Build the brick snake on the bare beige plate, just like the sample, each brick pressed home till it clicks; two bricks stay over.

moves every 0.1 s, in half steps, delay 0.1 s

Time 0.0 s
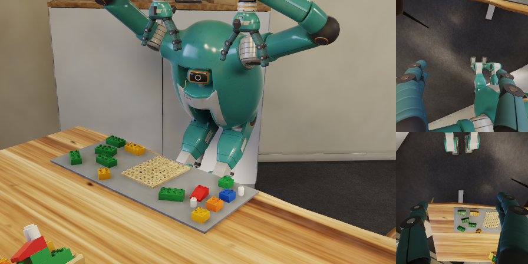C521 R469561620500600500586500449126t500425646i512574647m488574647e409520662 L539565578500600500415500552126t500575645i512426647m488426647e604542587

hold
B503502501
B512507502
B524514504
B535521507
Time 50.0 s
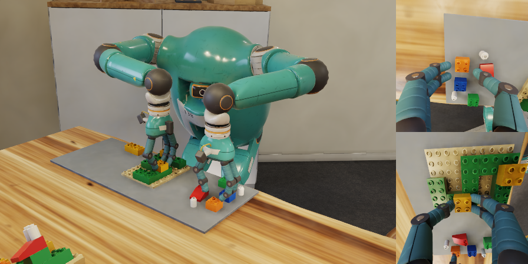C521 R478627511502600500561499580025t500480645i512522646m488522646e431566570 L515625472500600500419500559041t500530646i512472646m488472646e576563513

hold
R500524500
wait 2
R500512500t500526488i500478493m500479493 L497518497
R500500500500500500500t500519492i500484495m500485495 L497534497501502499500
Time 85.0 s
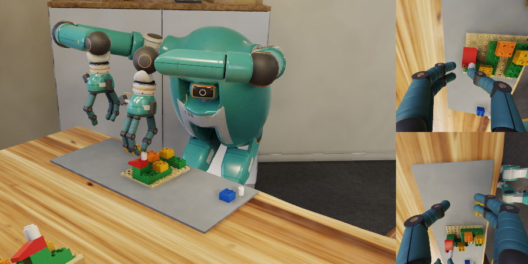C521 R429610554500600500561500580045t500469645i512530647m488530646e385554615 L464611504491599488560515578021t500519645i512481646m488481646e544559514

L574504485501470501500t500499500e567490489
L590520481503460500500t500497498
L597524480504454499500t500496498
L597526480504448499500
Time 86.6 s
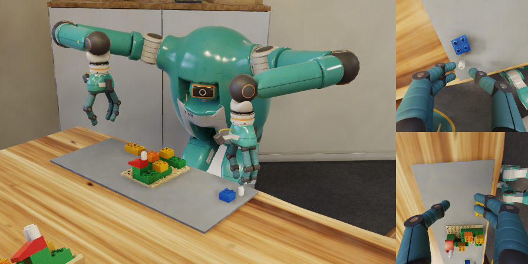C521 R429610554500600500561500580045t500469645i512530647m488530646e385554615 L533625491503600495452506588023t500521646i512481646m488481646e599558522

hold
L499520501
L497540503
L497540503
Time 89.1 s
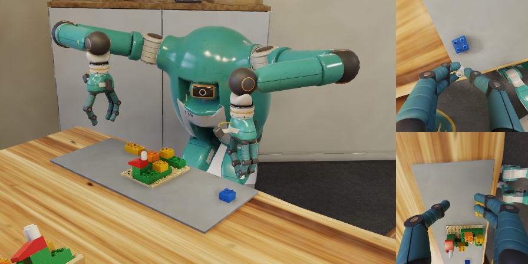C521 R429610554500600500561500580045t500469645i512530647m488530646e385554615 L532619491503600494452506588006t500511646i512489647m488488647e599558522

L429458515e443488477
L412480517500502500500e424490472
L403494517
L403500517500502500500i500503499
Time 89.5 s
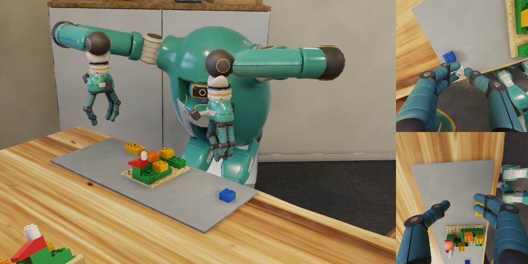C521 R429610554500600500561500580045t500469645i512530647m488530646e385554615 L515610494503600494454506589006t500511646i512489647m488488647e587555517

L405504518500504500500
L403500520m500505498
L403500520501502501500t500495498
L405500518
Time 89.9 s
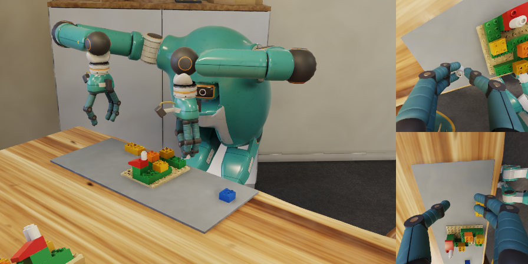C521 R429610554500600500561500580045t500469645i512530647m488530646e385554615 L494610498503600494456506589006t500511646i512489647m488488647e567556513

L405502518500502500500
L405502518
L412504517499502501500e416498516
L426506515
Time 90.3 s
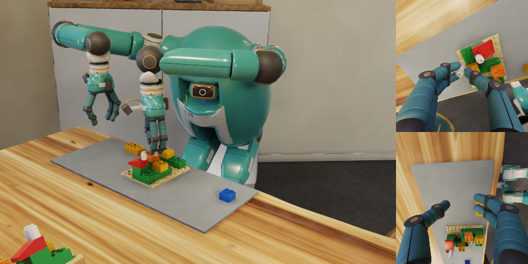C521 R429610554500600500561500580045t500469645i512530647m488530646e385554615 L472611502503600495457506590006t500511646i512489647m488488647e546558514

L452514510i500504498m500506498
L476520504t500494497
L492516500
L499506501i500503499
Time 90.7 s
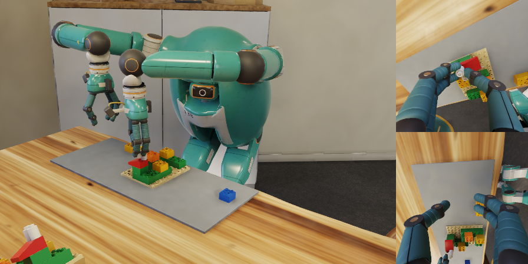C521 R429610554500600500561500580045t500469645i512530647m488530646e385554615 L463613503503600494457506590005t500511646i512490646m488488647e535559517

hold
Lt500496499i500502500m500505499
hold
L503506503i500502499m500505498
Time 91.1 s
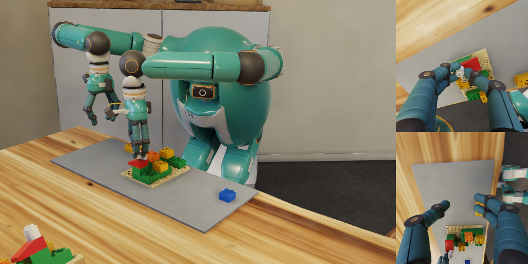C521 R429610554500600500561500580045t500469645i512530647m488530646e385554615 L463614503503600494457506590006t500511646i512489647m488488647e535559517

L504510507
L503510506
L501508501
hold
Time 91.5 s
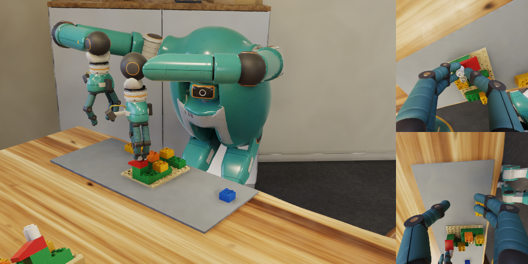C521 R429610554500600500561500580045t500469645i512530647m488530646e385554615 L464616504503600494457506590006t500512646i512490646m488488647e536560516

Lt500495498
Lt500494497i500503499m500505498
hold
Lm500506498
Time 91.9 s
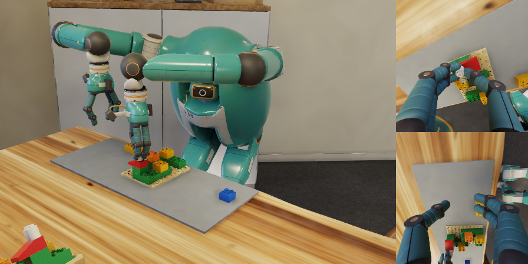C521 R429610554500600500561500580045t500469645i512530647m488530646e385554615 L464616504503600494457506590005t500511645i512489646m488488647e536560516

L501500501t500494498
L501498501
L500500500
L500502500
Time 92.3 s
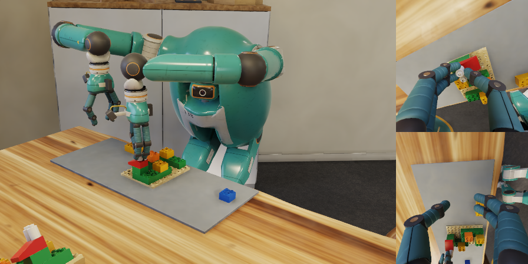C521 R429610554500600500561500580045t500469645i512530647m488530646e385554615 L464616505503600494457506590005t500511645i512489646m488488647e536560516

L500506500
L500508500
L500510500
L500512500
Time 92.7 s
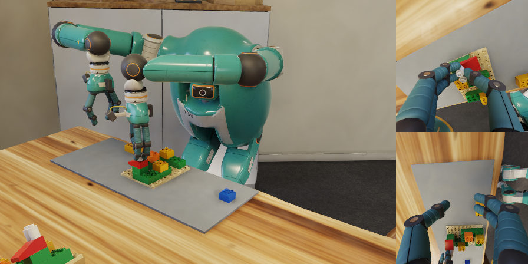C521 R429610554500600500561500580045t500469645i512530647m488530646e385554615 L464617505502600494457506590005t500511645i512489646m488488647e536560516

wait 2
L500502500t500492497i500505498m500508497
L500500500t500490496i500507498m500509497
L500500500t500497499i500502499m500503499
Lt500501500i500499500m500499500
Lt500503500i500497500m500498500
Lt500504500i500496500m500497500
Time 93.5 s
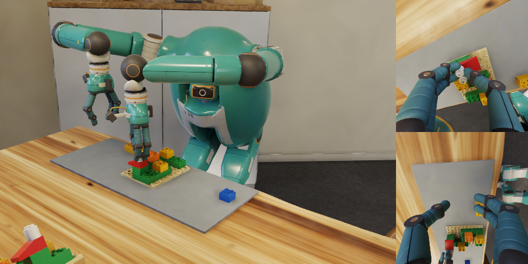C521 R429610554500600500561500580045t500469645i512530647m488530646e385554615 L464617505503600494457506590006t500511646i512489646m488487647e536561516

Lt500504500i500495500m500496500
Lt500507500i500492500m500493500
Li500495500m500496500
hold
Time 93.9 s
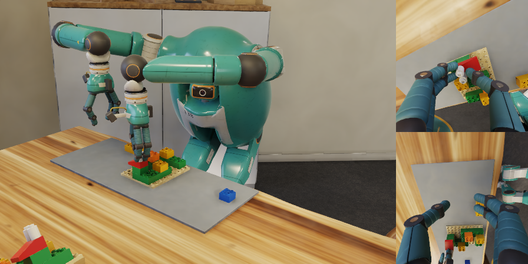C521 R429610554500600500561500580045t500469645i512530647m488530646e385554615 L464617505503600494457506590016t500516646i512484646m488483647e536561516

hold
L500496500
L500486500
L500476500
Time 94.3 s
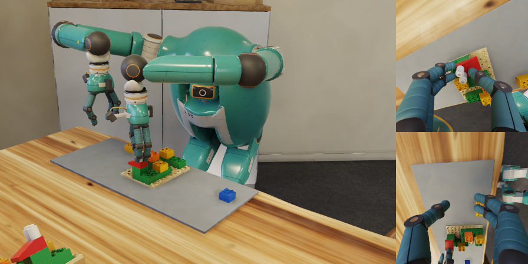C521 R429610554500600500561500580045t500469645i512530647m488530646e385554615 L464617505503600494457506590022t500520646i512481647m488481647e536560516

L500472497496500498500
L502474493494500497500
L508484485493500496500
L511494476490500495500
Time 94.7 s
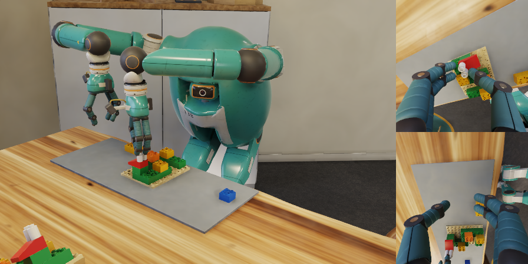C521 R429610554500600500561500580045t500469645i512530647m488530646e385554615 L464611504504600492457509590022t500520646i512481647m488481647e535557517

L509502480492500497500
L506506489494500497500
L503510494
L500512497
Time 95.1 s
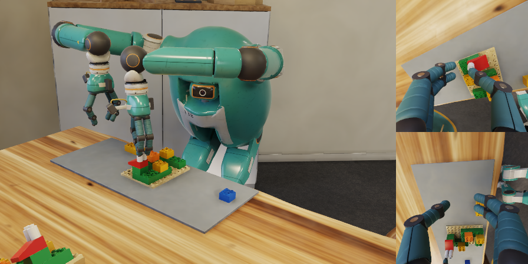C521 R429610554500600500561500580045t500469645i512530647m488530646e385554615 L466611500506599487458515589022t500520646i512481647m488481647e536557517

L501514499
L501518499
L500520497
L502522496
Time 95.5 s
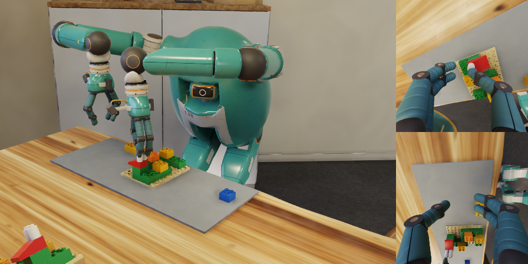C521 R429610554500600500561500580045t500469645i512530647m488530646e385554615 L466612500506599486458515589021t500518644i512481647m488481647e536557517

Lt500504502
Lt500505503
hold
Lt500506503
L504516496t500507503
L506496497499500499500t500507504
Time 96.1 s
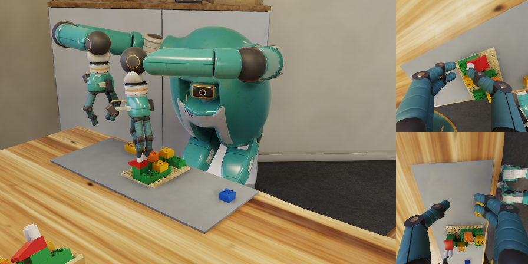C521 R429610554500600500561500580045t500469645i512530647m488530646e385554615 L466612500506599487458515589019t500517644i512481647m488481647e536557517

L513476499500500500500t500512503i500496500m500496499
L540474501501500501500t500519501i500489500m500489499
L568486502503500503500t500509499
L586500498504500502500t500502498
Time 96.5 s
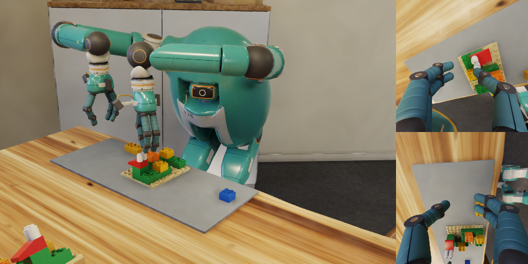C521 R428610554501600500560500580045t500469645i512530647m488530646e385554615 L470608500505599487458514590036t500530647i512477647m488477646e540555516

L593502497507500502500m500497500
L595502499507500502500e601492496
L595502499507500502500
L593502497507500502500
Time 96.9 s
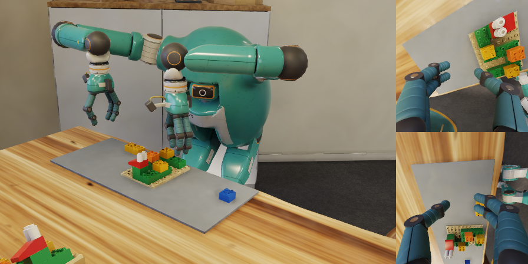C521 R429610554501600500561500580045t500469645i512530647m488530646e385554615 L490609500503600491458510590045t500532645i512470647m488470646e562555513

L595504496507500502500
L596502497507500502500
L593502497507500502500
L589502498507500502500
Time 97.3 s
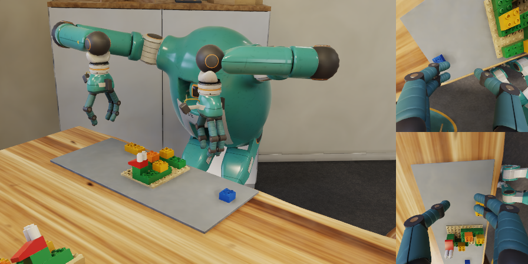C521 R429610554501600500561500580045t500469645i512530647m488530646e385554615 L514609500501600497458504590045t500532645i512470647m488470646e583555516

L576502499
L557502499503500500500
L537502498
L518500499
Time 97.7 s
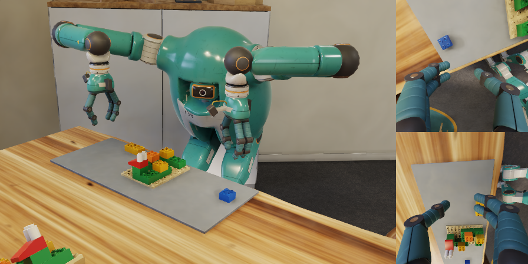C521 R429610554500600500561500580045t500469645i512530647m488530646e385554615 L529610500500600500457500590045t500532645i512470647m488470646e598554523

L506500500
hold
hold
hold
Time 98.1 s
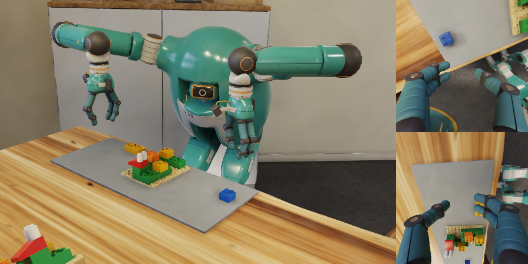C521 R429610554500600500561500580045t500469645i512530647m488530646e385554615 L530610500500600500458500591045t500532645i512470647m488470646e600554524

hold
hold
hold
hold
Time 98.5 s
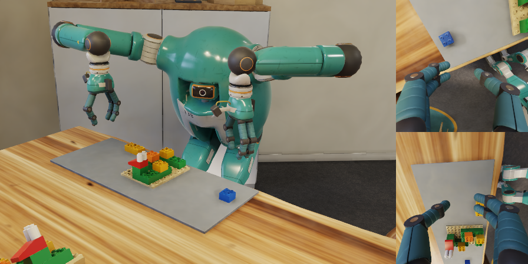C521 R429610554500600500561500580045t500469645i512530647m488530646e385554615 L530610500500600500457500590045t500532645i512470647m488470646e600554524

done
